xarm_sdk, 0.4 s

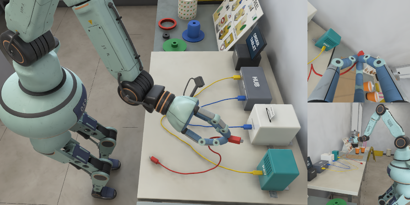R 562 -294 286, 88 -41 -24, -26 -84 48, 1, tips 0 -8 147, 6 3 145, -8 7 147. Base. Camera 434 -619 812, -7 63 -78, 100 5 -5
arm.set_servo_cartesian([561.7, -293.9, 286.5, 116.2, -57.3, 42.7])
arm.set_gripper_position(6)
arm.move_thumb(0.0, -8.5, 146.8)
arm.move_index(5.8, 3.4, 145.1)
arm.move_middle(-7.8, 6.9, 146.6)
base.move(0.0, 0.0, 0.0)

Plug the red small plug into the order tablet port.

arm.set_servo_cartesian([594.0, -180.6, 272.4, 117.2, -57.1, 69.0])
arm.set_gripper_position(0)
arm.move_thumb(0.0, -2.7, 143.9)
arm.move_index(1.2, 0.6, 142.3)
arm.move_middle(-1.1, 1.0, 142.7)
